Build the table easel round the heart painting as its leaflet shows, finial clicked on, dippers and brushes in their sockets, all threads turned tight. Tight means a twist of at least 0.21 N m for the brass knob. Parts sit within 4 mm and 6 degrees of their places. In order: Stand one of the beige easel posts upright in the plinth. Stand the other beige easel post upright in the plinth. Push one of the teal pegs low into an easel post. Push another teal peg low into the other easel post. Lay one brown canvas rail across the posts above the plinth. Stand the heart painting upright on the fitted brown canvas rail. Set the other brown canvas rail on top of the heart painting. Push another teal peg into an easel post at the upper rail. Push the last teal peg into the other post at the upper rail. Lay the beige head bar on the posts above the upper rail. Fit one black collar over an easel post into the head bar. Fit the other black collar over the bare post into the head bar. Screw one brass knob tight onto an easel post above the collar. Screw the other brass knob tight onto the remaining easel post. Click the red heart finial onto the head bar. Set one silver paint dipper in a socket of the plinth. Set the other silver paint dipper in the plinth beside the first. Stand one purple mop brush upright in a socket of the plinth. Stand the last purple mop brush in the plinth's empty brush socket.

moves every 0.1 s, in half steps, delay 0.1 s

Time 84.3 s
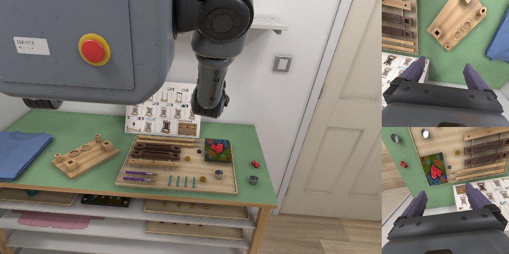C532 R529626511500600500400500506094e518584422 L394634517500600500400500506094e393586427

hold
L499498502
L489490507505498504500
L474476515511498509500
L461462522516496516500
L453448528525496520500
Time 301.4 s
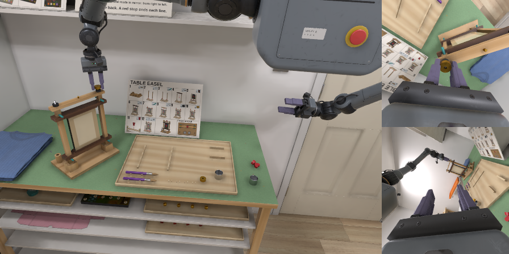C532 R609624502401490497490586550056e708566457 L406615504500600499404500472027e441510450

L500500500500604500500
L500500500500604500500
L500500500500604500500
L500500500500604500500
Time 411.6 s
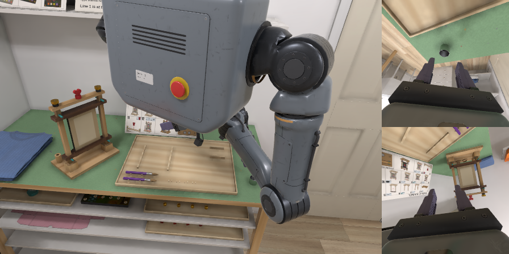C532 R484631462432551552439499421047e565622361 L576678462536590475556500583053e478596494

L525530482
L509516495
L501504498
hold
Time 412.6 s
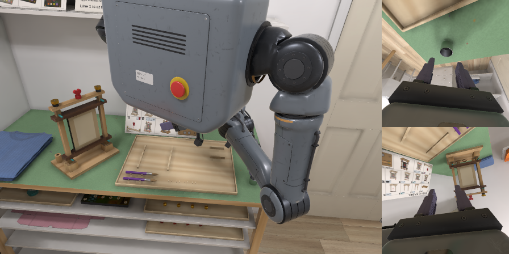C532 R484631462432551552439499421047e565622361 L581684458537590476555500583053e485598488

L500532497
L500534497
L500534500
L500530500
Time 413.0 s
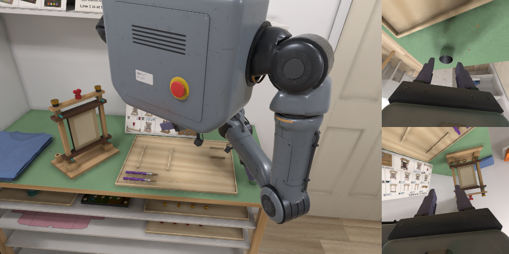C532 R484631462432551552439499421047e565622361 L581691458536590476555500583053e486600485

L500526500
L500522500
L500512500
hold
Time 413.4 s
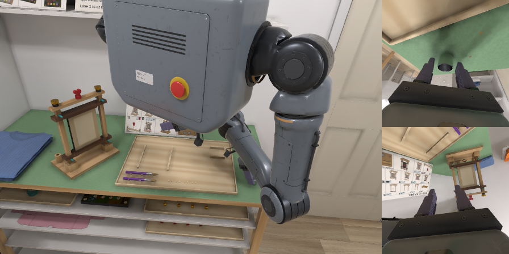C532 R484631462432551552439499421047e565622361 L581697458537590476555500583053e488601482

hold
L499500502500498500460
L499500502500498500460
L500500500500500500460
hold
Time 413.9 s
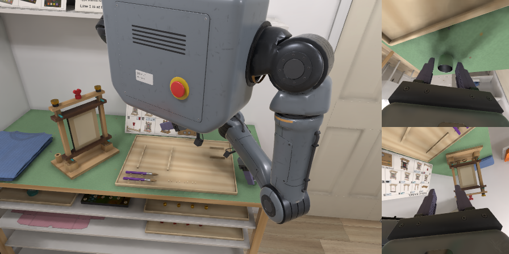C532 R484631462432551552439499421047e565622361 L581697458537590476555500584052e488601482

L500500500500500500463
L500500500
hold
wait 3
L500484500
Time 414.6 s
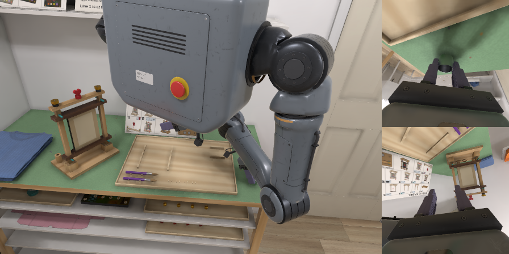C532 R484631462432551552439499421047e565622361 L581697458537590476555500584035e488601482

L499464502
L495440506
L485422511e474480544
L464422527
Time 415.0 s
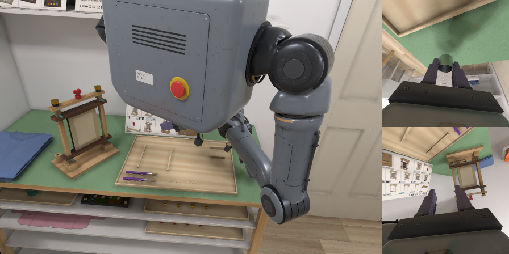C532 R484631462432551552439499421047e565622361 L580687459537590476555500584035e485600486

L443432544499502502500
L424450554
L417466559
L413478561
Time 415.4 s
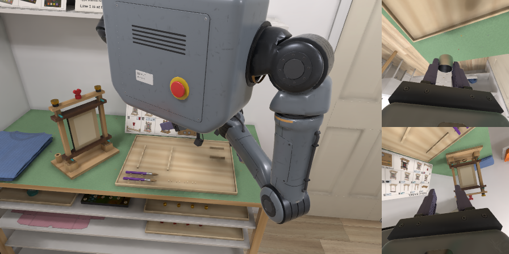C532 R484631462432551552439499421047e565622361 L566673469536590476555500583035e472595497

L412482562500502500500
L410484561
L409486559
L409488557
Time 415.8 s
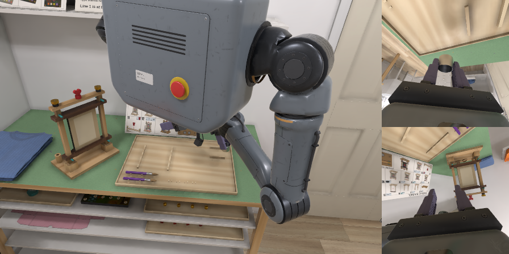C532 R484631462432551552439499421047e565622361 L546669482536590476556500583035e452590504

L409490557e419462513
L409492557
L407492555500502500500
L406494554
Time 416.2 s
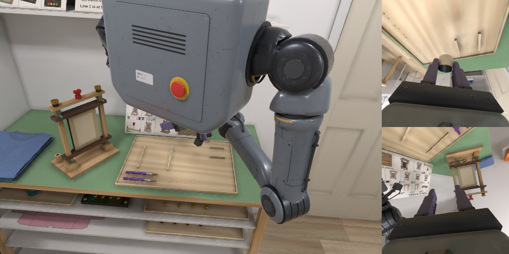C532 R484631462432551552439499421047e565622361 L526666495536590476556500583035e433582507

L405496551
L404494550
L402494549
L401496547
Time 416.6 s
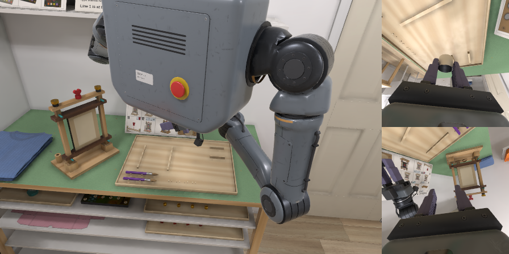C532 R484631462432551552439499421047e565622361 L504665507536590475557500582035e416573505

L402498546500502500500
L402498543
L400498539
L397498536
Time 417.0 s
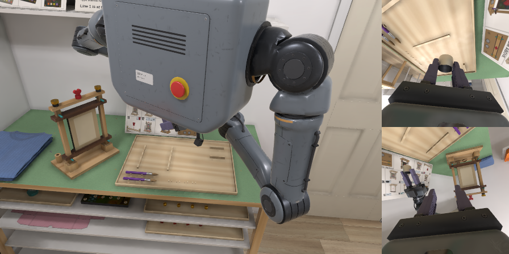C532 R484631462432551552439499421047e565622361 L482664517536590475557500582035e404564502

L398498535
L396500531
L395500527
L393500523499502502500
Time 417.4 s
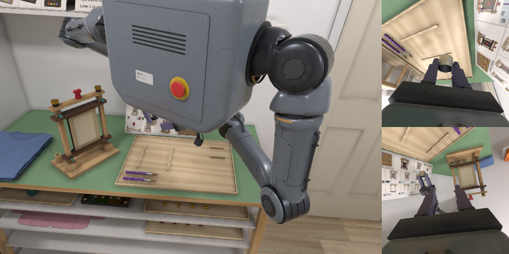C532 R484631462432551552439499421047e565622361 L459664524536590475557500582035e396556497

L392502520
L393502515
L391504509
L391504503
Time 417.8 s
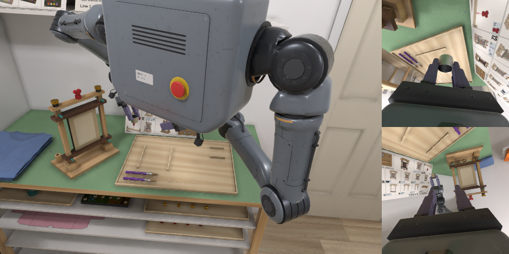C532 R484631462432551552439499421047e565622361 L435664528535590474558501581035e391551494

L392504496
L394506490500502500500
L395508483
L395510473
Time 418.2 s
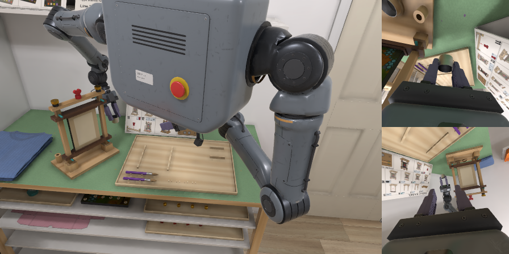C532 R484631462432551552439499421047e565622361 L410666527535590474559501581035e388548491

L397510464
L401514457502500501500
L409518447
L417520437500502500500
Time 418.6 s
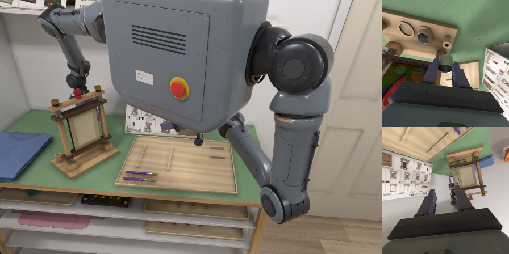C532 R484631462432551552439499421047e565622361 L388668518535590474559500581035e386546489

L424524429
L439534420
L454544418
L475552430
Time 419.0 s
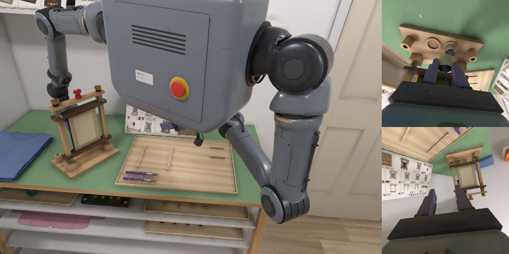C532 R484631462432551552439499421047e565622361 L372675501535590473560501580035e384546486

L493554450
L502548470
L502536488502502501500
L501520498
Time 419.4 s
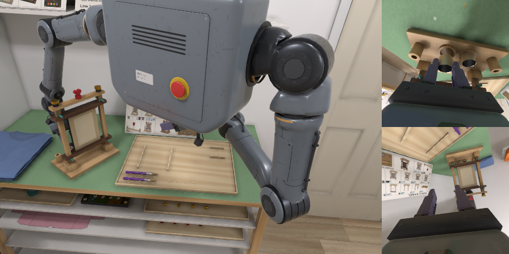C532 R484631462432551552439499421047e565622361 L371686491535590474560501580035e384554485

hold
hold
hold
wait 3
L499506502500500497500
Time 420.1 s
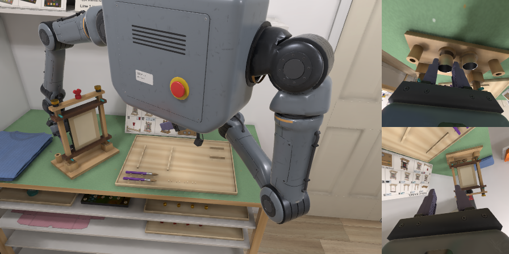C532 R484631462432551552439499421047e565622361 L371688491534590474560500580035e385556485

L500514503
L500516500498500499500
L500514500
hold
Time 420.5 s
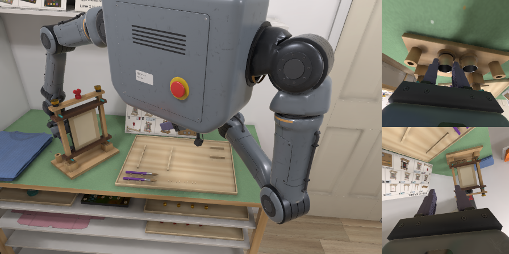C532 R484631462432551552439499421047e565622361 L371690492536590473560500580035e385560484

hold
L499500502
hold
hold
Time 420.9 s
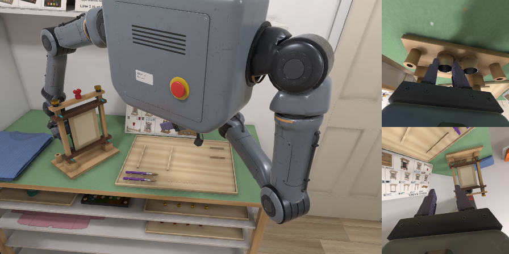C532 R484631462432551552439499421047e565622361 L370691492535590473560500580035e386561484

L500504500
L500508500500500500510
L501508498500500500509
hold
